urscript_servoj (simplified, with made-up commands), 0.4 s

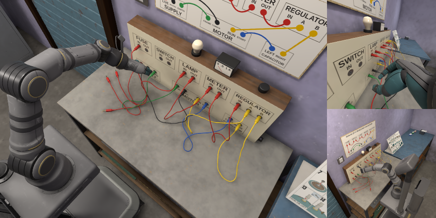R joints -18 25 -4 99 118 -50 -23, 591 -2 1003, 61 0 -79, 0 -100 0, 10, tips 13 24 104, 13 56 105, 5 36 62. Torso joints 544. Base. Camera 144 -451 1739, 39 32 -86, 62 -78 0
servoj([-0.3060, 0.4356, -0.0707, 1.7264, 2.0524, -0.8746, -0.3979])
rq_move(225)
set_thumb([0.013, 0.024, 0.104])
set_index([0.013, 0.056, 0.105])
set_middle([0.005, 0.036, 0.062])
set_torso([0.544])
set_base([0.000, 0.000, 0.0000])

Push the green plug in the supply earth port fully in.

servoj([-0.2371, 0.5523, -0.0311, 1.5862, 2.1658, -0.8277, -0.4785])
rq_move(224)
set_thumb([0.013, 0.023, 0.104])
